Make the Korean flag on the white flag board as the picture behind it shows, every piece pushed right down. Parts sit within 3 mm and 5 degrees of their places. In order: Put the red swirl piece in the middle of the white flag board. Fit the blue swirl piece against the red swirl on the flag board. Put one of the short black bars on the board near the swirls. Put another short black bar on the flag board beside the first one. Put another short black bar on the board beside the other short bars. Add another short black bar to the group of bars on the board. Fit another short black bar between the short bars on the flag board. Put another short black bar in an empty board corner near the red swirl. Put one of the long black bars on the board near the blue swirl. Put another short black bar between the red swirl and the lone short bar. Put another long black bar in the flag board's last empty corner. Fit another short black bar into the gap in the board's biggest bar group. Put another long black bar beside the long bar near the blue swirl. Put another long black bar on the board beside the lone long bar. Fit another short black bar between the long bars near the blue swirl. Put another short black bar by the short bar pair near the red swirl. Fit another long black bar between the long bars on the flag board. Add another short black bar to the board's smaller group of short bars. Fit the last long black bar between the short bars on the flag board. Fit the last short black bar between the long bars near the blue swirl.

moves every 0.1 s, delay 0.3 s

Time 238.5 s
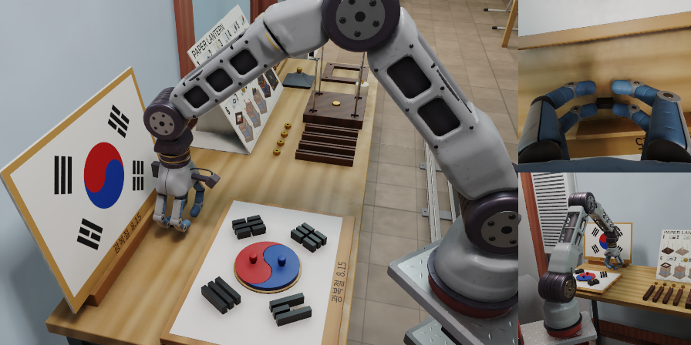C535 R458665442500600500466500406019t518482631i518516631m482519631r482481631e535550425

Rt500502499i500496498
R500497500
R501492499500501500500
R503480496500502500500
R508471491500504500500
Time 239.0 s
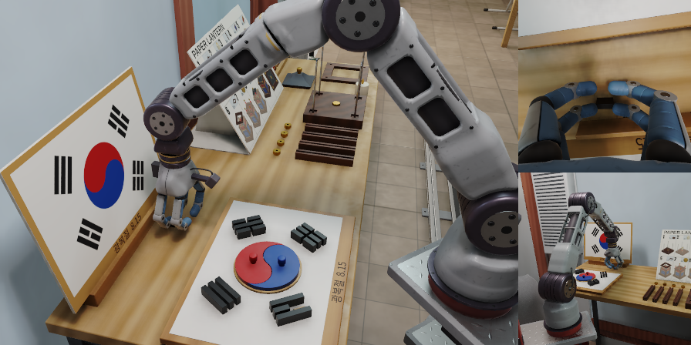C535 R458665442500600500466500406013t518483629i518512628m482519631r482481631e536550425

R517468481500509500500
R525472472500513500500
R531480466500515500500
R534489463499515500500
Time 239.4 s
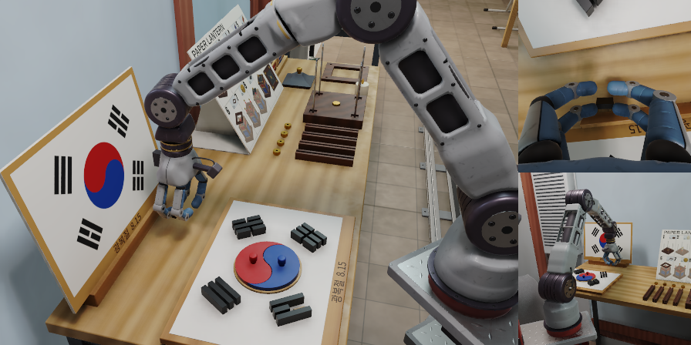C535 R461656439500600501461500408012t518483629i518511628m482519631r482481631e540547423

R535495462499515499500
R535497462500516499500
R535499462500516500500
R535500461500515500500
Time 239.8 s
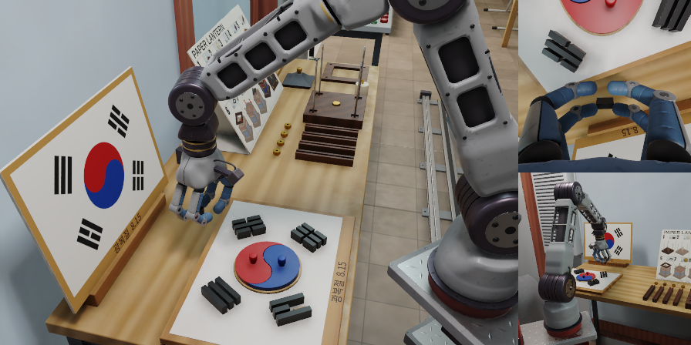C535 R474649424499600500442500418012t518483629i518511628m482519631r482481631e553538416

R535500462499515499500
R535500462499516499500
R535500462499516500500
R534501461500515500500
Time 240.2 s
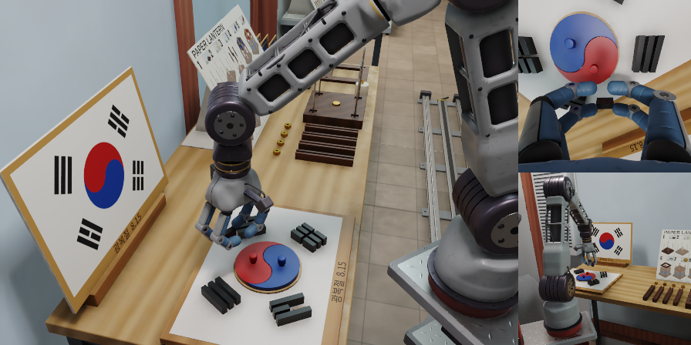C535 R489648408500600501425500434012t518483629i518511628m482519631r482481631e566532410

R534504462500515500500
R533507464499514499500
R529511469499511499500
R523514475499508500500
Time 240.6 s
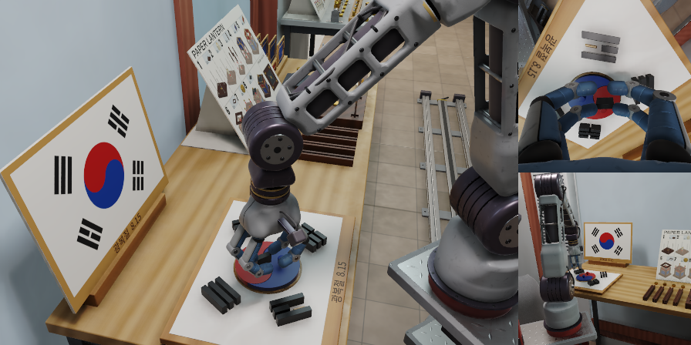C535 R504649391499600501412500453012t518483629i518511628m482519631r482481631e577529406

R514516484
R507515492
R503511497500501499500
R501505499
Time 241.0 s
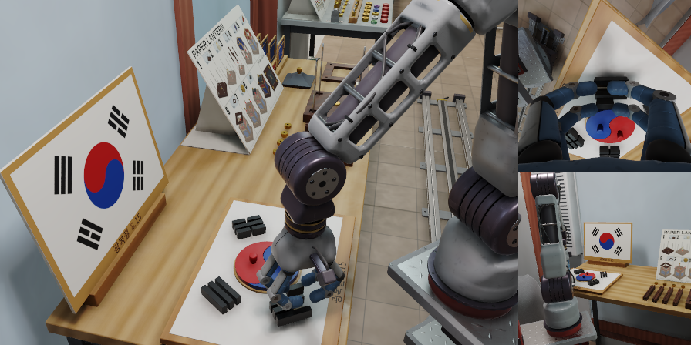C535 R515654379500600500406500467012t518483629i518511628m482519631r482481631e582528403

hold
R500501500
hold
hold
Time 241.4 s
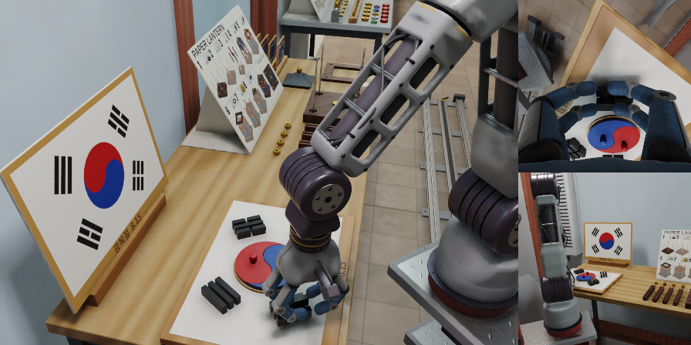C535 R516658377500600500405500468012t518483629i518511628m482519631r482481631e579528401

hold
R500501500500499500500
R500503500
R500504500500499500500
R500505500
R500505500
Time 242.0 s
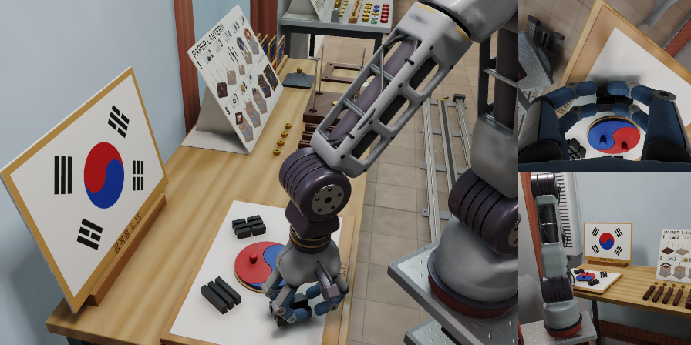C535 R516658377500600500405500467012t518483629i518511628m482519631r482481631e579528401

R500504500
R500503500
R500503500
R500500500
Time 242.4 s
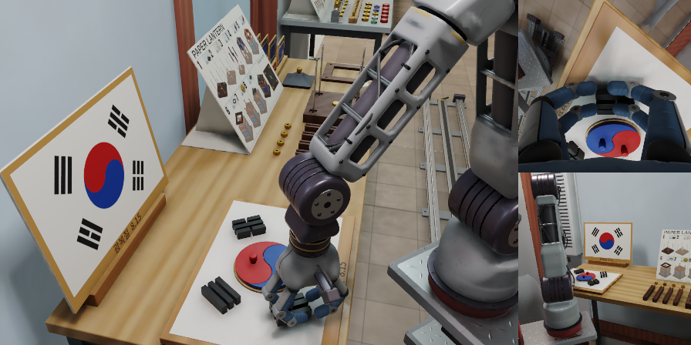C535 R516660377500600500406500467012t518483629i518511628m482519631r482481631e577529401

Rr500507497
hold
hold
hold
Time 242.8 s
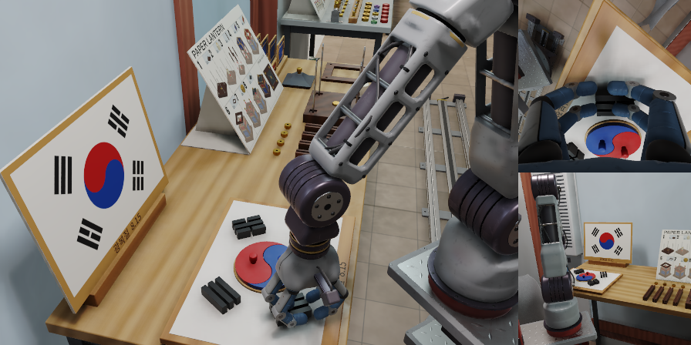C535 R516660377500600500406500467012t518483629i518511628m482518630r482481631e577529401

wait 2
R500499500t500499500i500502500m500496498r500505497
Rt500496501i500507502m500501499r500500499
R500500500t500493501i500512502m500505500r500495499
Rt500493501i500512502m500506500r500494500
Rt500495501i500508501
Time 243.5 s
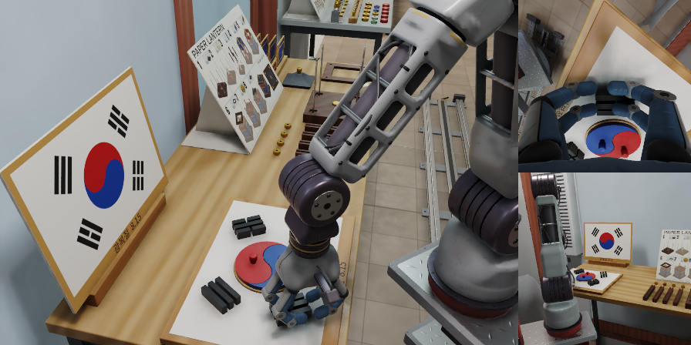C535 R516660377500600500406500467013t518483629i518512628m482518630r482481631e577529401

hold
hold
R500496500
R499493499
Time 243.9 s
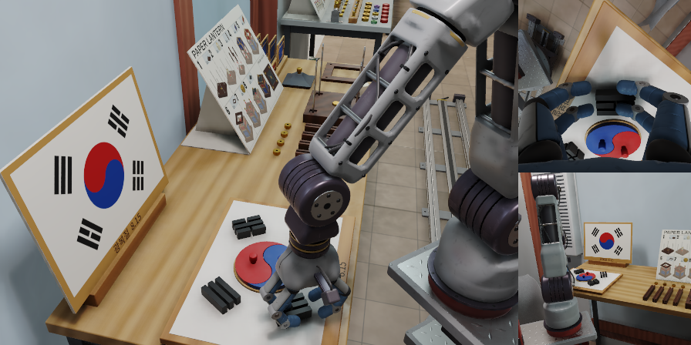C535 R516660377500600500406500467033t518475631i518524630m482524630r482476630e577529401

R492495497
R485500494
R486503495
R492505497
R497505499
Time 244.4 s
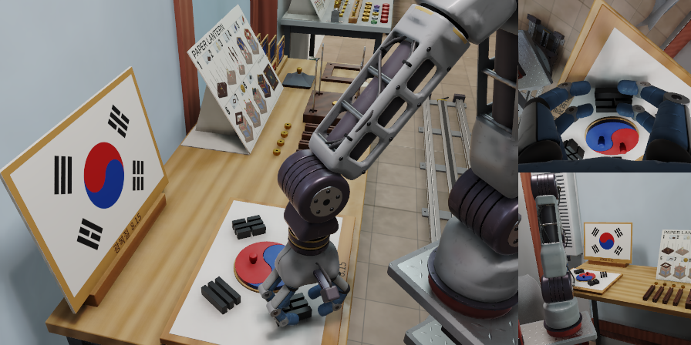C535 R515658377500600500406500467034t518475631i518525630m482525630r482475631e578529401

R499505500
hold
R500501500
R500498500
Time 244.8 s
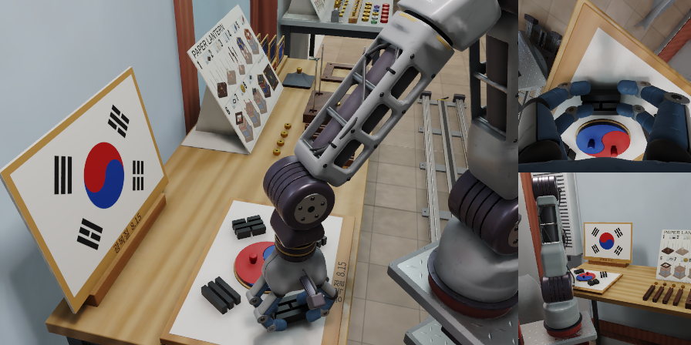C535 R511660375500600500406500467034t518475631i518525630m482525630r482475631e573530399

R500493500m500501501
R500480500
R500468500t500499500i500501500r500499500
R500458500t500496500i500505500m500504500r500496500
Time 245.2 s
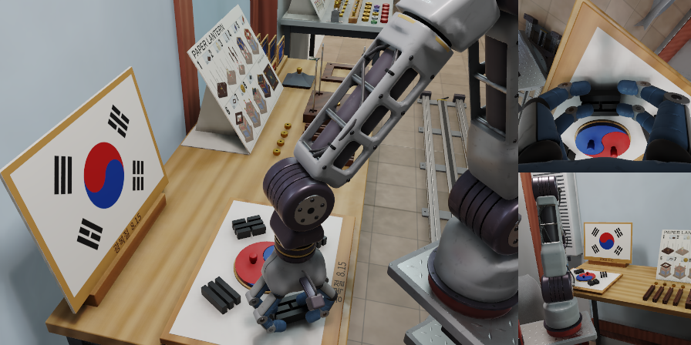C535 R511660375500600500406500467034t518475631i518525630m482524630r482475630e573530399

R501453500t500493501i500508501m500508501r500492501
R501450500t500490506i500510506m500511506r500490506
R500452501t500489510i500511510m500512510r500488510
R500457501t500489513i500511513m500509512r500491512
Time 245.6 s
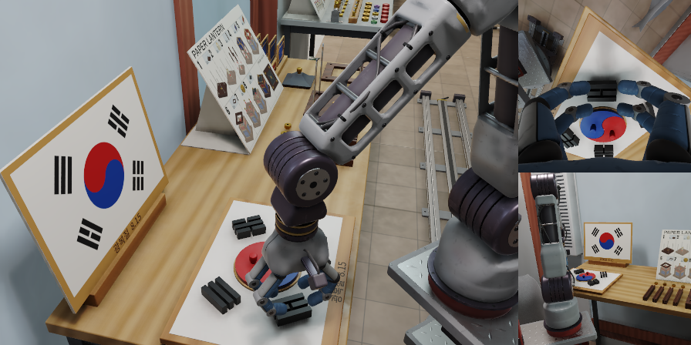C535 R511648375500600500406500467036t518474631i518526630m482526631r482474631e582528402

R501465501t500489510i500511510m500511510r500489510
R503481501t500491506i500509507m500509507r500491507
R503496501500500500500t500495502i500505503m500506503r500494503
R502503500
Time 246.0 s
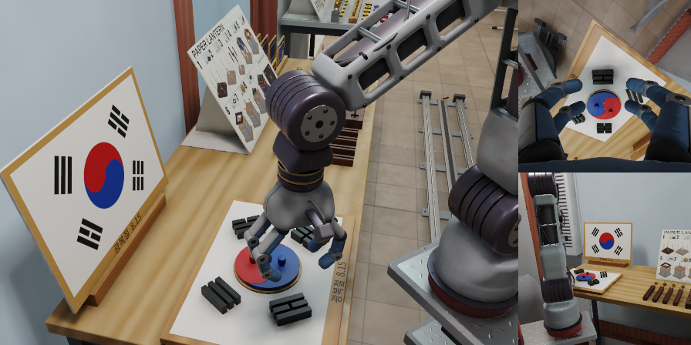C535 R511627376500600500406500467063t518461641i518539640m482539640r482461640e592526407

R501503500
hold
R500501500
hold
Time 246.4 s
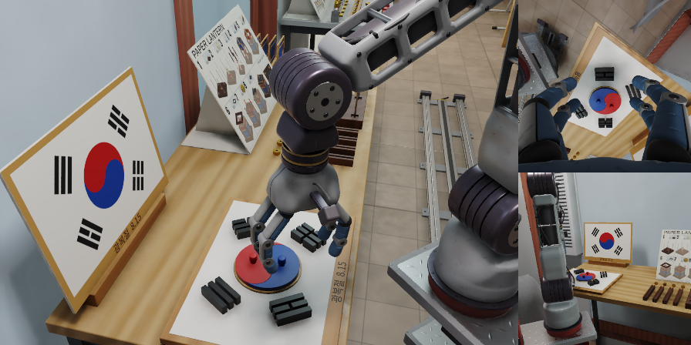C535 R513623376500600500406500467080t518452647i518548647m482548647r482452646e595526408

hold
hold
hold
hold
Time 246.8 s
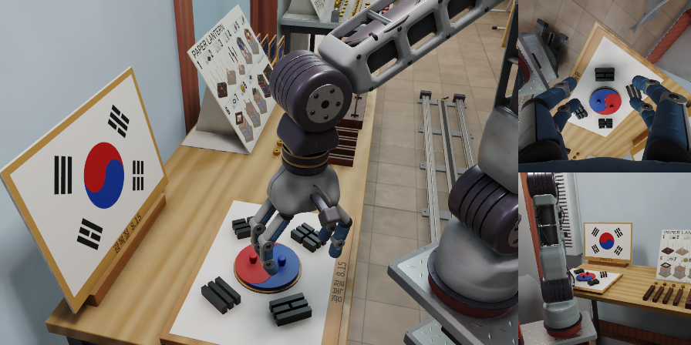C535 R513624376500600500406500467080t518452646i518548647m482548647r482452646e595526408

hold
hold
hold
hold
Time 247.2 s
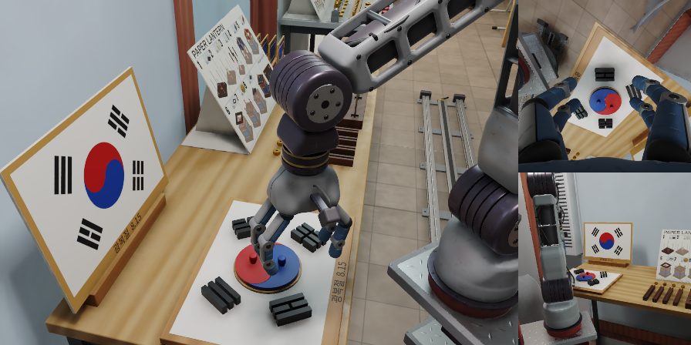C535 R513624376500600500406500467080t518452646i518548647m482548647r482452646e595526408

done
